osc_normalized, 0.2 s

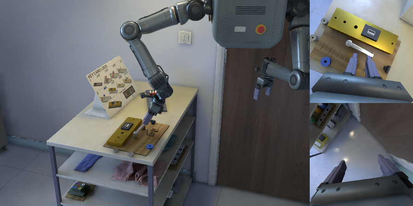R 235 -176 107, 9 7 -99, 63 -78 1, 94. L -96 487 90, 1 47 -88, 100 -2 0, 27. Base. Camera -1853 307 1040, 90 7 -43, 7 -100 -1

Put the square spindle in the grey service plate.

[0.000, 0.000, 0.000, 0.000, 0.000, 0.000, -1.00, -0.064, 0.002, -0.058, 0.000, 0.000, 0.000, 0.43, 0.000, 0.000, 0.000]
